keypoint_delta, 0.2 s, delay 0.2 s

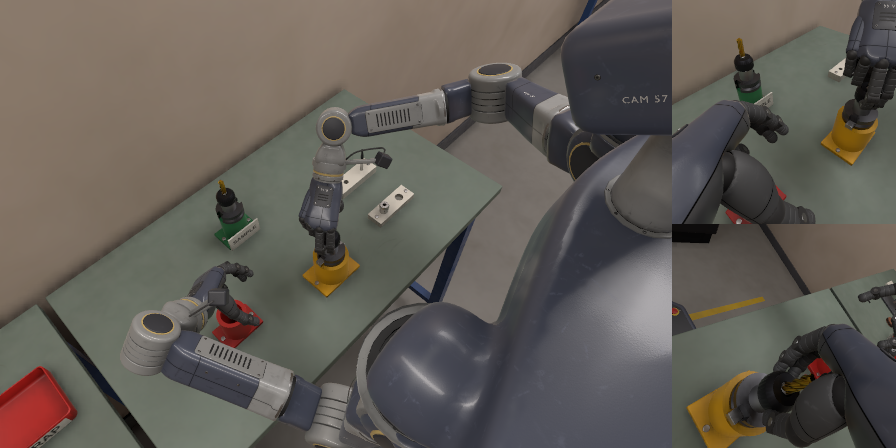R -23 815 534, 0 100 1, -24 1 -97, 36, tips 14 21 124, 23 72 125, 6 71 125, -10 41 57, -22 41 51. L -171 779 381, 55 82 17, 28 1 -96, 81, tips 15 1 124, 23 -95 126, 6 -94 126, -10 -41 66, -22 -39 59. Base. Camera 962, -1 82 57, 100 1 0

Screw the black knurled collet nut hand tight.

R502501500522499465479499530t503511498i499494499m500496499r499502499l500500500 L501500500498500505500500497t500500500i500499500m500500500r500500500l500500500 B500500500
